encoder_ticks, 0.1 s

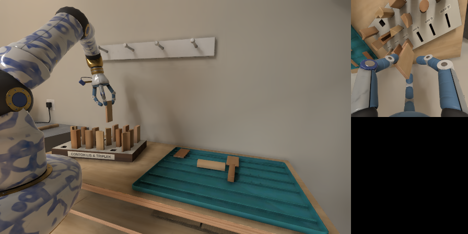R joints -12 42 28 63 -31 83 -1, 583 205 241, 7 -21 -97, 76 64 -8, 48, tips 0 -35 147, 22 13 144, -31 18 147. Torso joints 589. Base. Camera -142 -452 314, 93 34 -15, 35 -94 3
1909,2530,2366,2768,1694,2992,2038,48,0,-35,147,22,13,144,-31,18,147,589,0,0,2048

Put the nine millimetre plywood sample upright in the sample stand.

1889,2580,2382,2784,1664,2947,2071,33,0,-28,145,23,13,144,-23,8,144,588,0,0,2048
